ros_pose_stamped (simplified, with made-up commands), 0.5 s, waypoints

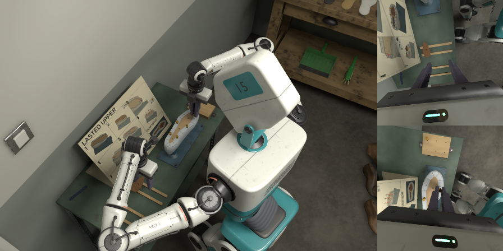R 414 -91 167, 0 0 -100, -97 -26 0, 9. L 320 293 167, 0 -1 -100, -97 -25 0, 56. Base. Camera -216 607 1359, 41 -43 -81, -71 -70 1
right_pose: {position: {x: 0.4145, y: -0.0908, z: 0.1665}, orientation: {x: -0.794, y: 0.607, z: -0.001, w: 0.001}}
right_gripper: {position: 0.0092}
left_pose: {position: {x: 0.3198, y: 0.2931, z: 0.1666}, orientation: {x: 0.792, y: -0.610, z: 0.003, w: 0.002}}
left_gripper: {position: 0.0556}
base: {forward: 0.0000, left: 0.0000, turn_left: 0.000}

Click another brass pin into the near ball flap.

right_pose: {position: {x: 0.4147, y: -0.0919, z: 0.1457}, orientation: {x: -0.792, y: 0.611, z: -0.001, w: 0.001}}
right_gripper: {position: 0.0003}
